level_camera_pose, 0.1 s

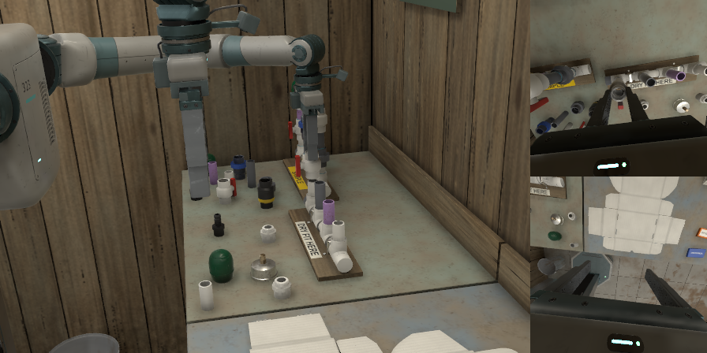R -109 286 792, 0 100 0, 11 0 -99, 128. L 87 497 1455, 0 100 0, 13 0 -99, 34. Base. Camera 682, -2 36 93, 100 6 0
R473571448500600500511500401128 L522624614500600500513500401034 B500500500

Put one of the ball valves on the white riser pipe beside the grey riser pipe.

L522625614500600500513500401024
